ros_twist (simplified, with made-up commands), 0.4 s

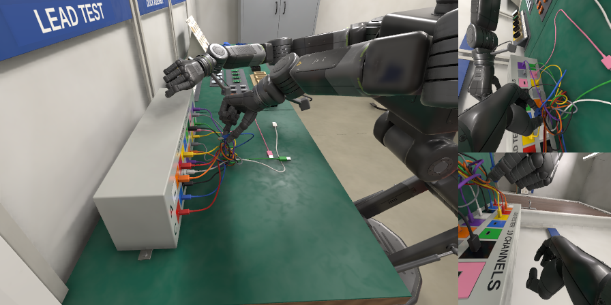R 728 -7 194, 84 33 -42, -17 91 37, 6, tips 17 32 106, 18 62 108, 6 43 74, -10 40 66, -21 39 59. L 560 74 112, 54 24 -81, -40 92 1, 3, tips 16 -34 124, 17 -59 125, 6 -45 63, -10 -43 56, -22 -42 51. Base. Camera 572 623 431, -2 -83 -56, -100 4 -2

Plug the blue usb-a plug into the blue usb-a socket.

right_twist: {linear: {x: 0.000, y: 0.000, z: 0.000}, angular: {x: 0.00, y: 0.00, z: 0.00}}
right_gripper: {position: 0.006}
right_thumb: {thumb_x: 0.000, thumb_y: 0.000, thumb_z: 0.000}
right_index: {index_x: 0.000, index_y: 0.000, index_z: 0.000}
right_middle: {middle_x: 0.000, middle_y: 0.000, middle_z: 0.000}
right_ring: {ring_x: 0.000, ring_y: 0.000, ring_z: 0.000}
right_little: {little_x: 0.000, little_y: 0.000, little_z: 0.000}
left_twist: {linear: {x: 0.075, y: 0.016, z: -0.015}, angular: {x: -0.05, y: 0.00, z: -0.50}}
left_gripper: {position: 0.000}
left_thumb: {thumb_x: 0.000, thumb_y: 0.000, thumb_z: 0.000}
left_index: {index_x: 0.000, index_y: 0.000, index_z: 0.000}
left_middle: {middle_x: 0.000, middle_y: 0.000, middle_z: 0.000}
left_ring: {ring_x: 0.000, ring_y: 0.000, ring_z: 0.000}
left_little: {little_x: 0.000, little_y: 0.000, little_z: 0.000}
cmd_vel: {linear: {x: 0.000, y: 0.000}, angular: {z: 0.000}}
